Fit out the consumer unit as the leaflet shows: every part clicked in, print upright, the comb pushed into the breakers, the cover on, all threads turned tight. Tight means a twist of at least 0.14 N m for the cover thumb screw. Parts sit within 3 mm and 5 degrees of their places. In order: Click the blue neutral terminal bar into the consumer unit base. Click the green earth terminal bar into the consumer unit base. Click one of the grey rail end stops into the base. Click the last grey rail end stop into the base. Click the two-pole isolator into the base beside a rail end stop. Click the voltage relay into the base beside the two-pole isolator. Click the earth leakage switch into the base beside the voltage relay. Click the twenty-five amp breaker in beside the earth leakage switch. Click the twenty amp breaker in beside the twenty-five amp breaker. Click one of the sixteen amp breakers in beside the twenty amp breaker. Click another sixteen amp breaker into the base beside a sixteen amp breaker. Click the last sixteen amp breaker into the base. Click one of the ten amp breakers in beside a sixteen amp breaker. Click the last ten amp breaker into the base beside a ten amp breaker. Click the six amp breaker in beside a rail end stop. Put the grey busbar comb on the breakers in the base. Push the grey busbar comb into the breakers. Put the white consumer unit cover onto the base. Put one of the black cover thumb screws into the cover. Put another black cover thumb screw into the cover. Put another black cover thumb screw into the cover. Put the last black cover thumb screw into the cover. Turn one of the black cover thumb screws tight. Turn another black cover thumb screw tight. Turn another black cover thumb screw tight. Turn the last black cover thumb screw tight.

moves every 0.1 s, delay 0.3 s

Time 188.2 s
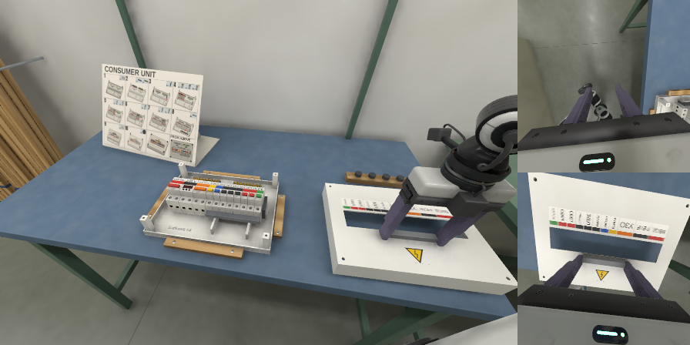C542 R581597308500600499599499488099e635544257 L394579270500600500508500600055e367530203

R474471511500479500500
R471480513501477500500
R469487513501475500500e485475527
R468493513501474501500e482474525
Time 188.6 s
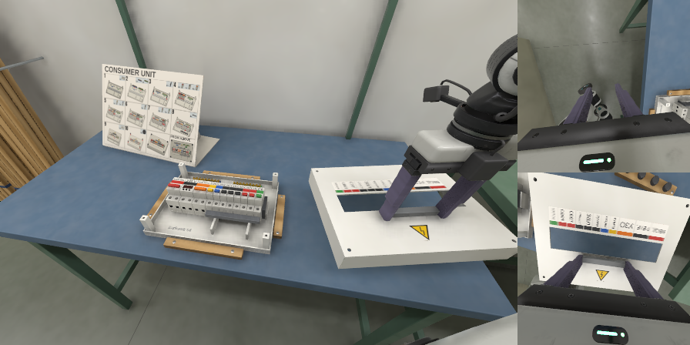C542 R573580311500600499600500510099e632536268 L394579270500600500508500600055e367530203

R467497514501474501500
R467499513501474500500
R467499513501473500500
R468499514501473501500
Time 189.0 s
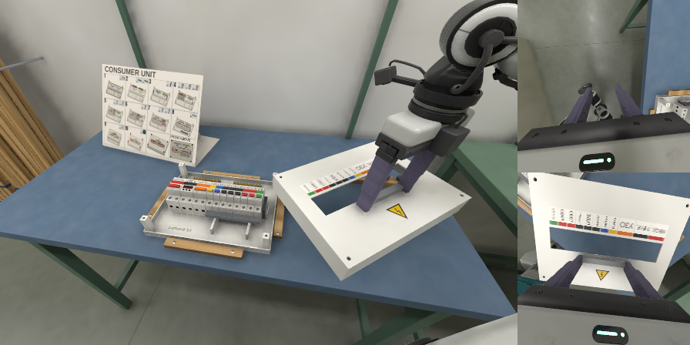C542 R559576317500600499588500548099e625524281 L394579270500600500508500600055e367530203

R468499514500474501500
R467499514501474501500
R467499514501474501500
R467498514501474501500e472491518
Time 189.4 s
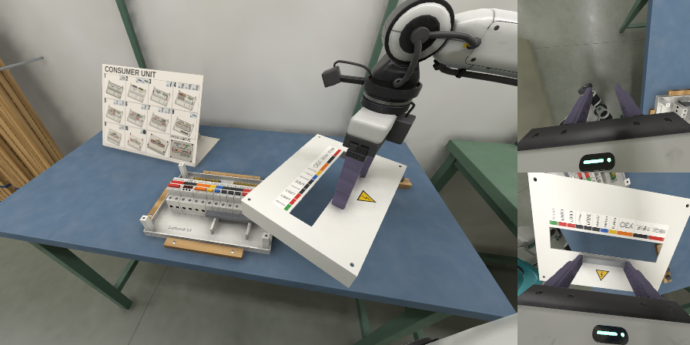C542 R545576323501600499560500580099e614517292 L394579270500600500508500600055e367530202

R468499513501474501500e472492516
R468499513501474501500e471495516
R467499514500473501500e471497515
R467499514500473501500
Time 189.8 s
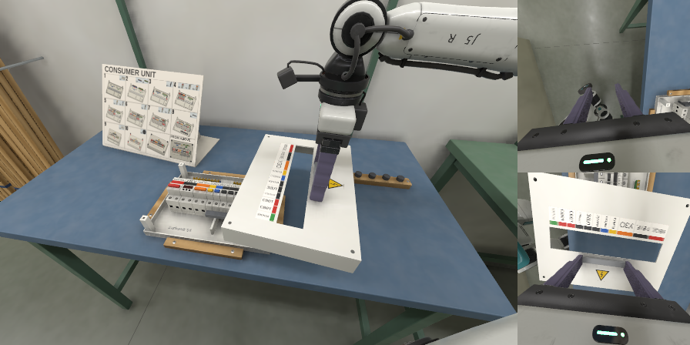C542 R530575329501600500522500598099e601513302 L394579270500600500508500600055e367530202

R467499513501474501500
R468498513501474501500
R468498513501474501500
R467499514501474501500
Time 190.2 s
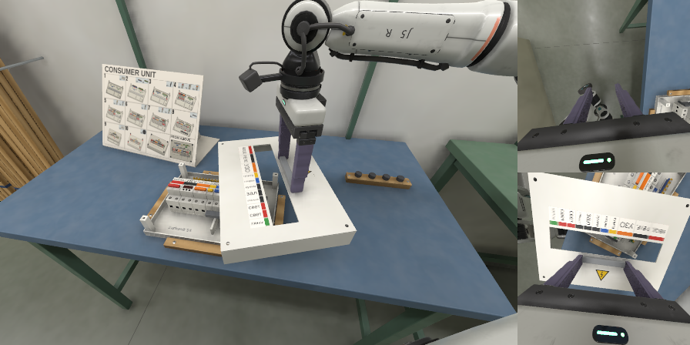C542 R517576335500600499484501599099e587512309 L394579270500600500508500600055e367530202

R467499514501473501500
R467499513500473500500
R468500513500474500500
R467501513501474501500
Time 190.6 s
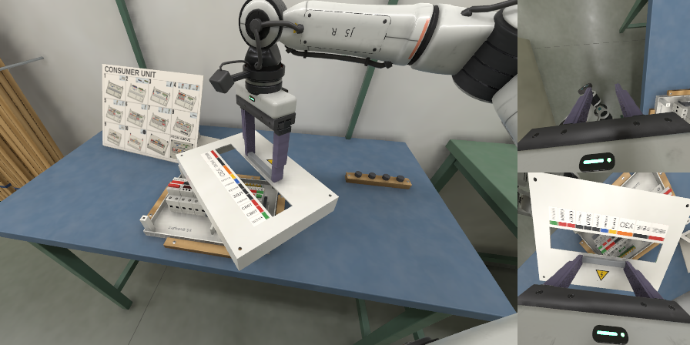C542 R500576341500600500441500581099e572513314 L394579270500600500508500600055e367530202

R468504513501474501500
R469508513501475501500
R471513512500477501500
R478518509500482501500
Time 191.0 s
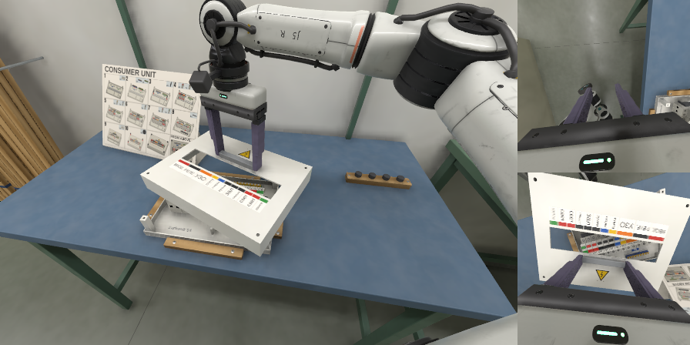C542 R486576347501600499413501549099e555515316 L394579270500600500508500600055e367530202

R486520506501489500500
R494516504501495500500
R498509501
R500504500
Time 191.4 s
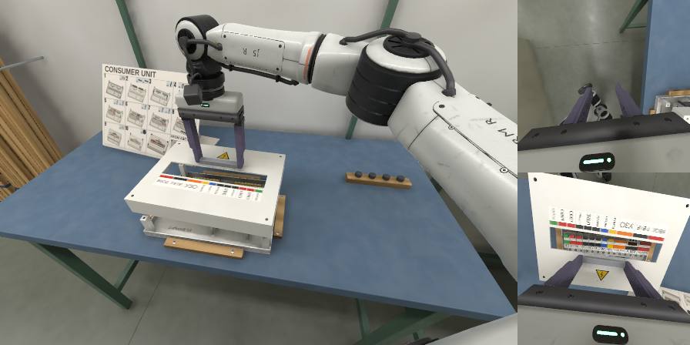C542 R475584352500600500402500519099e540520315 L394579270500600500508500600055e367530202

R501501500499500500500
hold
R500498499
hold
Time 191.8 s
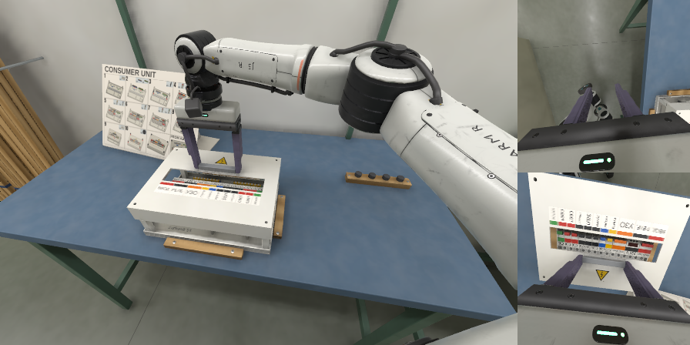C542 R473588353500600500401500517099e538523315 L394579270500600500508500600055e367530202

hold
R500501500
R500502500
R500503500499499500500
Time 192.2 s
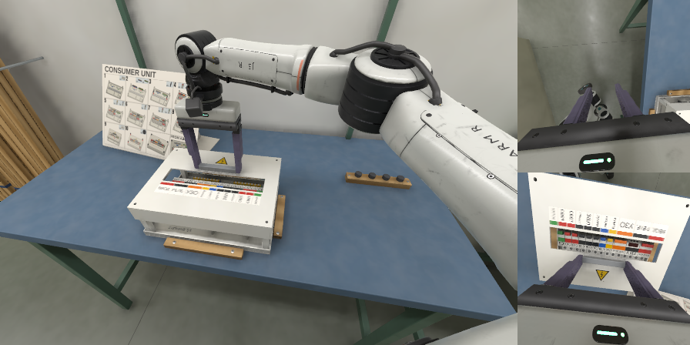C542 R474588352500600500401500517099e538523315 L394579270500600500508500600055e367530202

R500503500
R500503500
R500503500
R500503499
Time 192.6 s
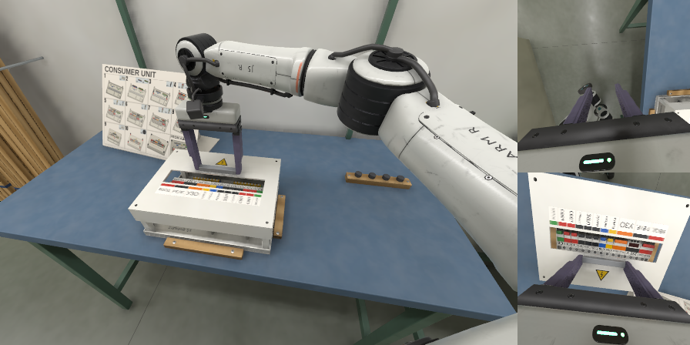C542 R473589353500600499401500516099e538524315 L394579270500600500508500600055e367530202

R500503499
hold
hold
hold
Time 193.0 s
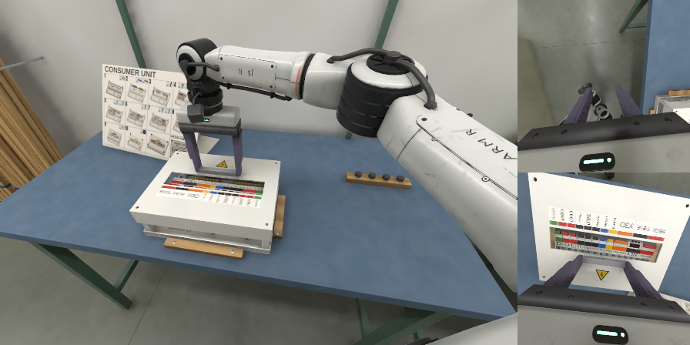C542 R473591353500600500401500516099e538525315 L394579270500600500508500600055e367530202

R501502500
R501505500
R500507499
R500507499
R500507499
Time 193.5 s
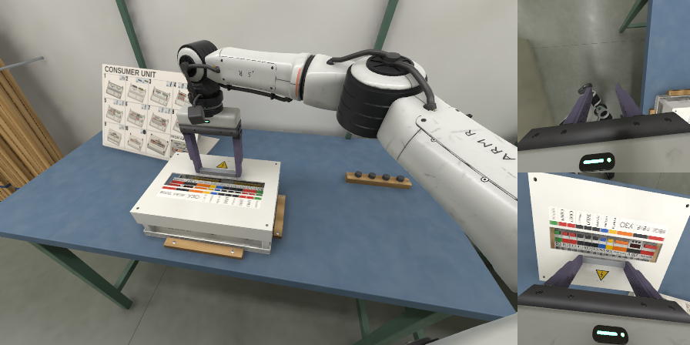C542 R474592353500600499401500516099e538525315 L394579270500600500508500600055e367530202

R500507500
R500507500
R500507500
R500505499
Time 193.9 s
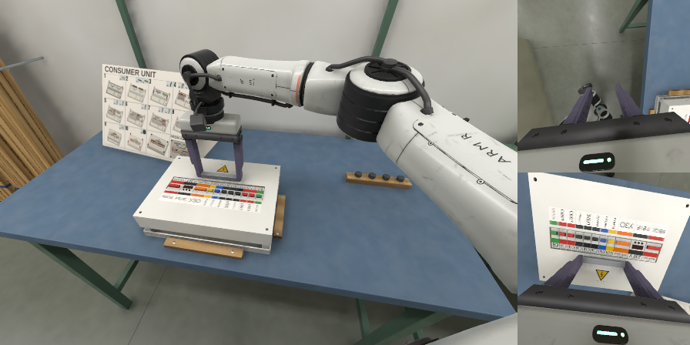C542 R474596353500600500401500516099e539527315 L394579270500600500508500600055e367530202

R500503499
R501502500
R501502500
hold
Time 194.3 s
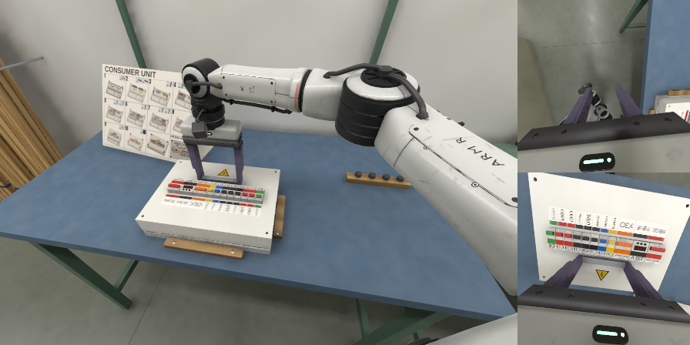C542 R473599353500600499401500516099e539529316 L394579270500600500508500600055e367530202

hold
R500501499500500500510
hold
hold
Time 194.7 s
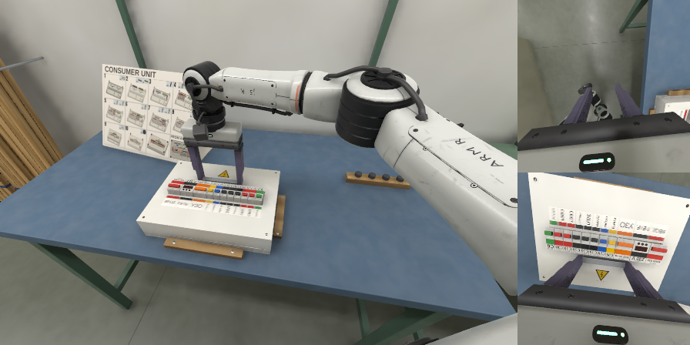C542 R474600353500600499401500516099e539530316 L394579270500600500508500600055e367530202

hold
hold
hold
R500498501
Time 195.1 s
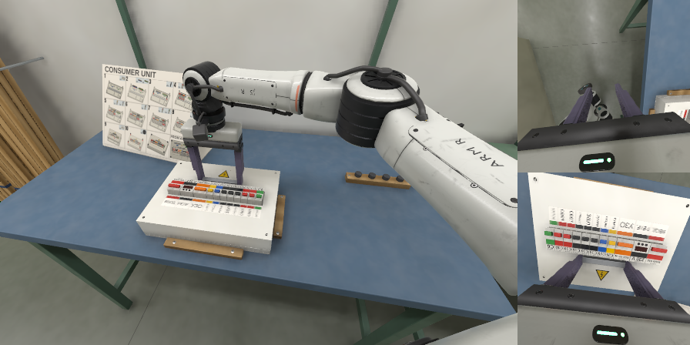C542 R474600353500600500401500516099e539530316 L394579270500600500508500600055e367530203

R502492501
R506485501500501500460
R519481502500503500460e521485502
R533481504500504500460
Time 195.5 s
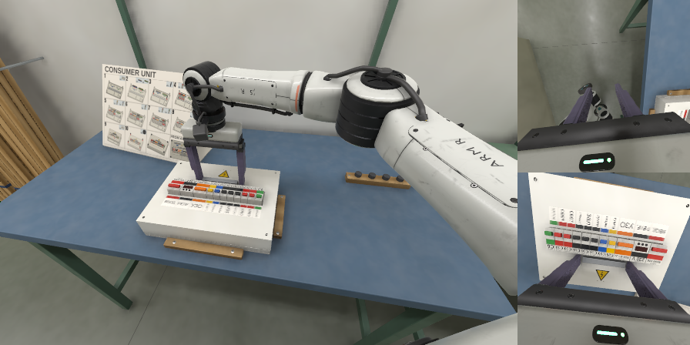C542 R474600353500600499401500516109e539530316 L394579270500600500508500600055e367531202

R547487506500505500460
R556495507500506500460
R560499507499507500460
R561500507499507500500
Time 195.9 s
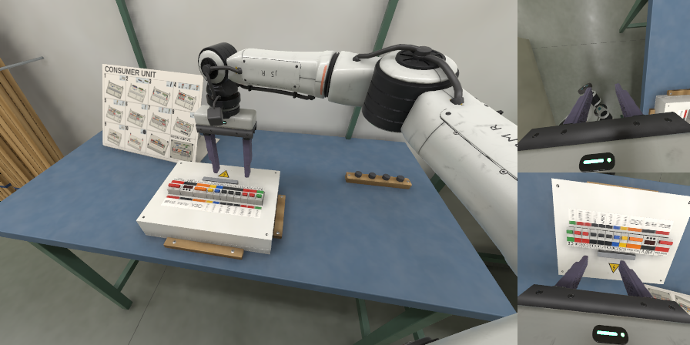C542 R482593354500600500402500520075e548524317 L394579270500600500508500600055e367530203

R560500507500507499500
R560500507500507499500
R560500508499508499500
R560500508499508499500e539500484
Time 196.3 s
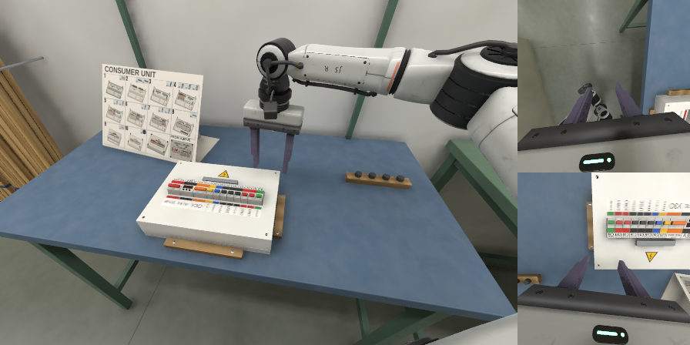C542 R511591357499600500405499531063e572523317 L394579270500600500508500600055e367530202

R560500507500507500500e537501483
R560500507500507500500e534503482
R561500507500507499500e529504483
R561500508500507499500e526505483
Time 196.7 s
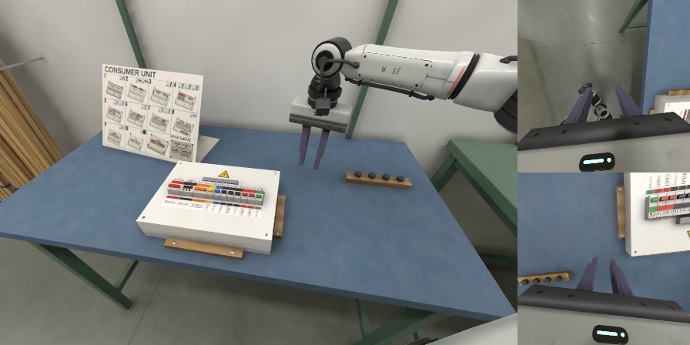C542 R538591361499600500409499542029e592524311 L394579270500600500508500600055e367531202

R560500508500507499500e522504484
R560500507500507499500e519504485
R559501507500507500500e516504487
R557503507500507500500e512503490
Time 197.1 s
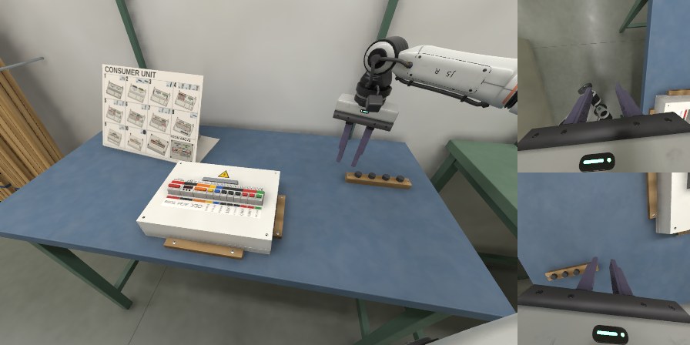C542 R562591364499600500414499550029e606526302 L394579270500600500508500600055e367531202

R548511506500506499500
R537519505500504499500
R524524503500503499500
R513524502
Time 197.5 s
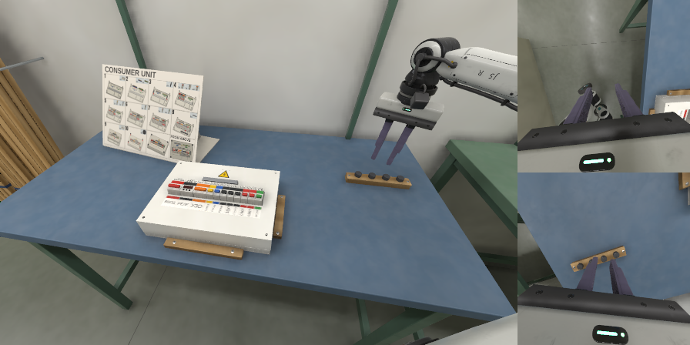C542 R591593367499600500420499560029e613528296 L394579270500600500508500600055e367531202

R505518501
R501511500
R500505500
hold
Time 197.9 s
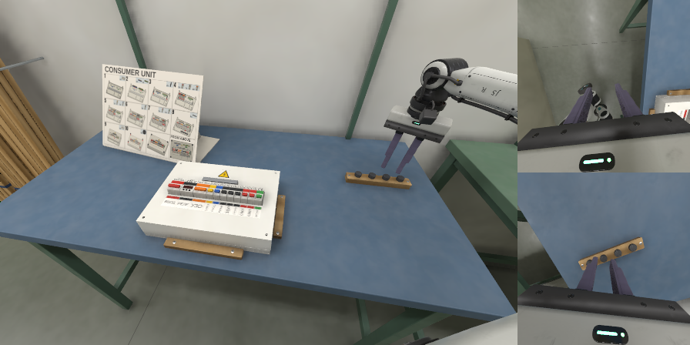C542 R601603368500600499422500563029e615531295 L394579270500600500508500600055e367531202

hold
R499508500
R499515500500501500500
R500516500
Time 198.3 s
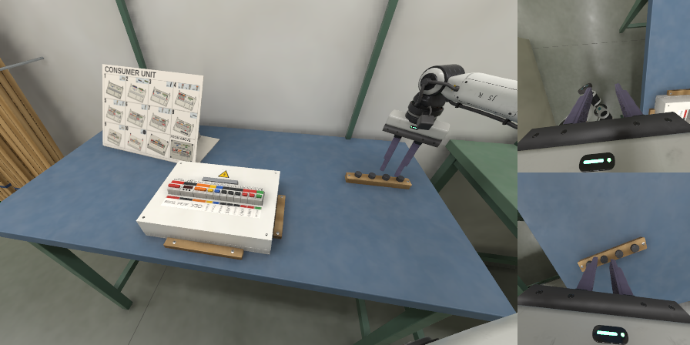C542 R601605368500600500422500563029e615532295 L394579270500600500508500600055e367531202

R500512500501500500470
R500506500
R500501500500500500500
R500500500
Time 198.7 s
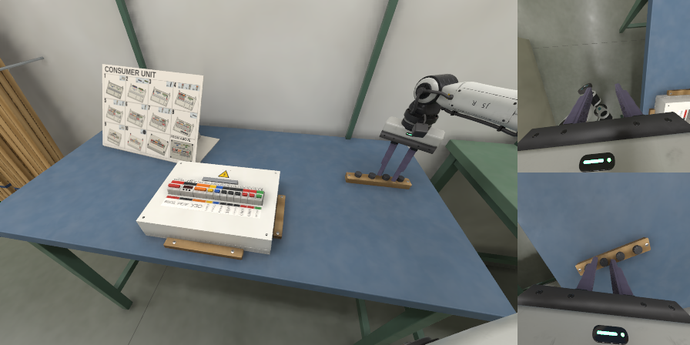C542 R601610368500600500423500564029e615534295 L394579270500600500508500600055e367530202

R500499500
R500494500
R500488500
R499479500
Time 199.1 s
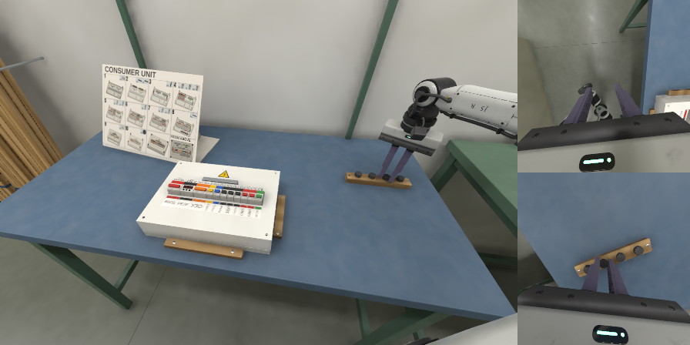C542 R601611368500600500423500564018e615534295 L394579270500600500508500600055e367530202

R496473500500499500500
R485475499500494500500
R472481498499489500500
R459488497499484500500
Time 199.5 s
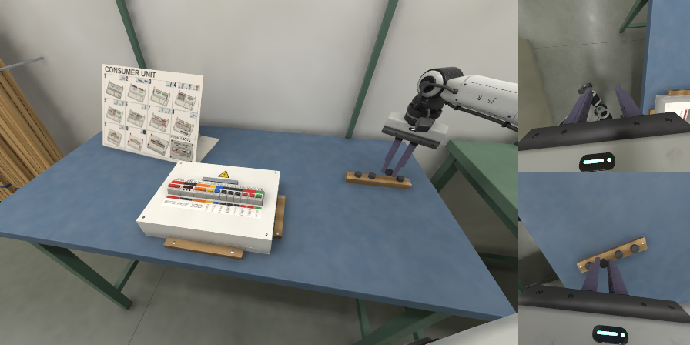C542 R600604368500600501423500563018e615533294 L394579270500600500508500600055e367531202

R449493497500481500500e488493511
R445496496500479500500e484492514
R443498496500478500500
R443500496500479500500
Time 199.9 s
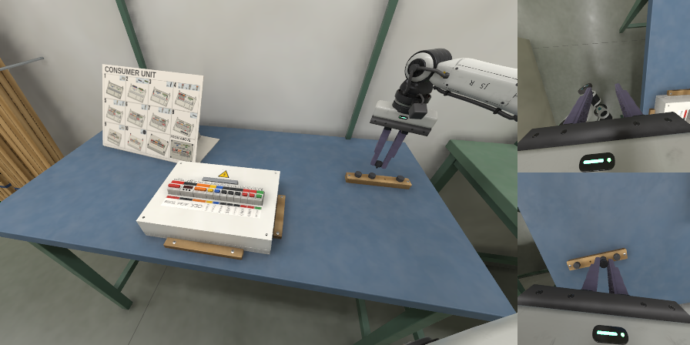C542 R586597367500600500412500547018e613530296 L394579270500600500508500600055e367531202

R443500496499479501500
R443500496499478501500
R443501496500478501500
R443500497500479501500e468497516
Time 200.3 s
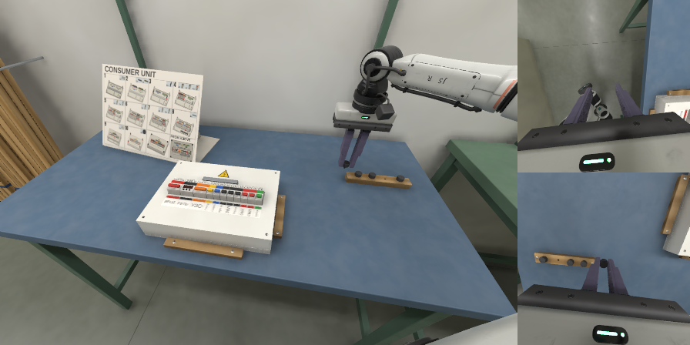C542 R560596366501600500401501516018e605527303 L394579270500600500508500600055e367530203

R445500497500479500500e466495514
R450500497500481500500
R456500497500483500500
R465500497500486501500
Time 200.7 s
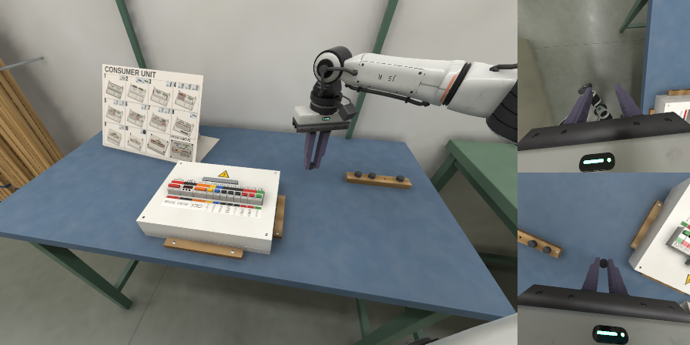C542 R535596364500600500402500482018e591527311 L394579270500600500508500600055e367531203

R473500498501490501500
R482500499501493501500
R489500499500496500500
R495500500
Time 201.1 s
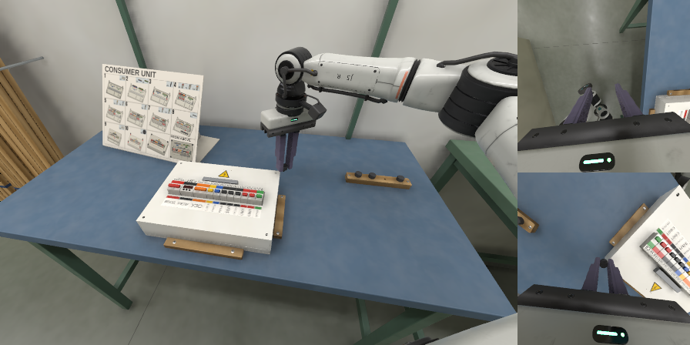C542 R517596363500600500409500459018e577526316 L394579270500600500508500600055e367530203

hold
R500500500
hold
R500500500500499500500
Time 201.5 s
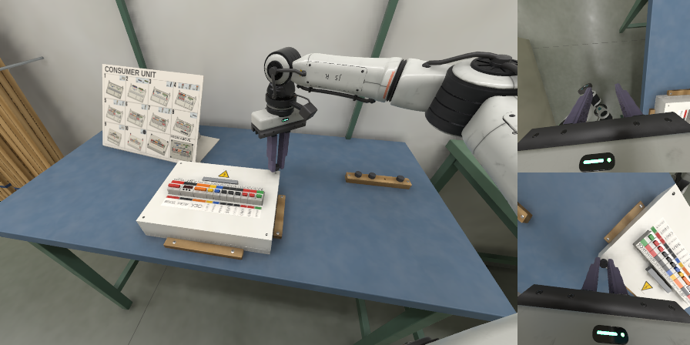C542 R513596362500600500411500454018e572526317 L394579270500600500508500600055e367530203

R500502500
R501504500
R501503500
R500502500
R500503500
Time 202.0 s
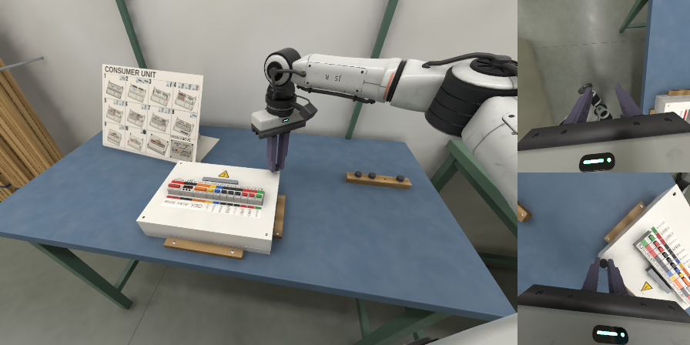C542 R512596362500600500412500453018e572527317 L394579270500600500508500600055e367530203

R500504500
R500503500
R500503500
hold
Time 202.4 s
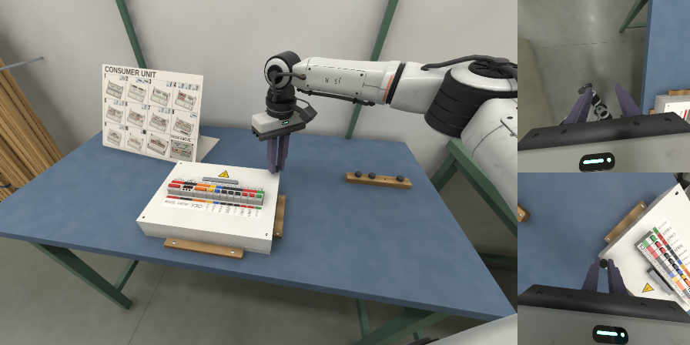C542 R513598362500600500412500453018e572527317 L394579270500600500508500600055e367530202

hold
R500501500500513500500
R500501500500528500500
R500501500500541500500
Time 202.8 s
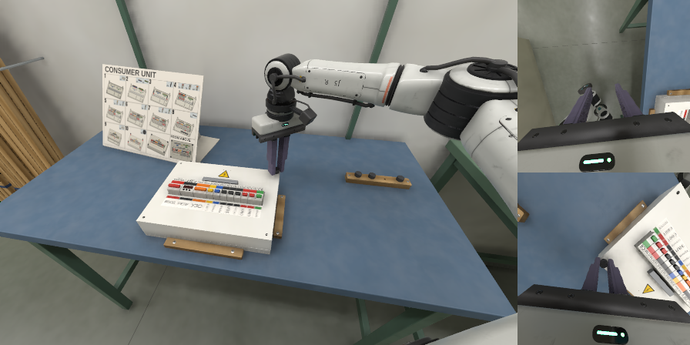C542 R513599362500600500412500453018e573528317 L394579270500600500508500600055e367531203

R500501500500550500500e500495499
R500501500500554500500
R500501500500554500500
R500501500500554500500
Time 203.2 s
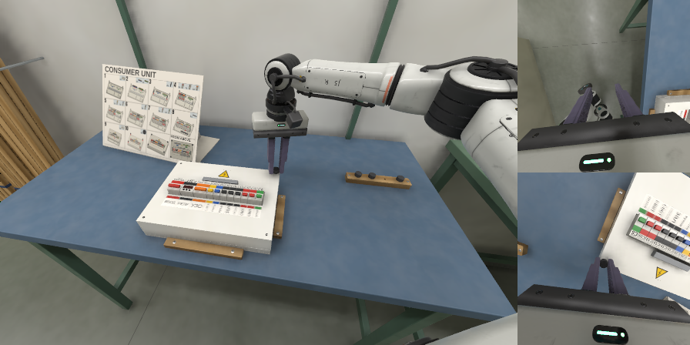C542 R513599362500600500400500500018e573528317 L394579270500600500508500600055e367530203

R500501500500555500500
R500501500500555500500
R500501500500555500500e500495499
R500501500500555500500
